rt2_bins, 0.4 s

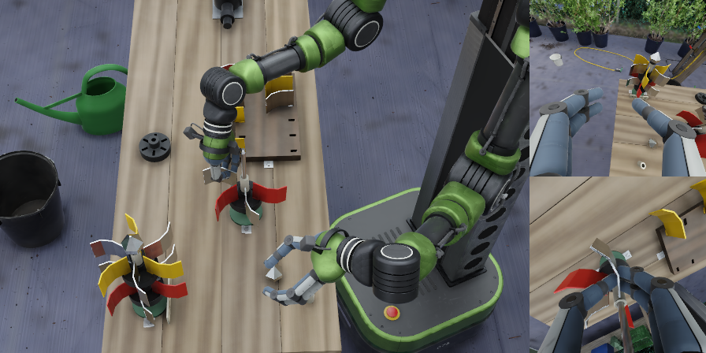R 560 -87 151, -14 -1 -99, -73 -67 11, 0, tips 0 -7 144, 12 7 146, -12 6 146. L 622 303 373, 78 -28 -56, -34 -94 0, 40, tips 0 29 145, 12 -28 147, -12 -28 147. Base. Camera 873 844 1543, -23 -52 -82, -91 41 -1

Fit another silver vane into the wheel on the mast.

0 128 128 128 128 128 128 255 128 128 128 128 128 128 128 128 128 128 128 128 128 128 128 175 128 128 128 128 128 128 128 128 128 128 128 128
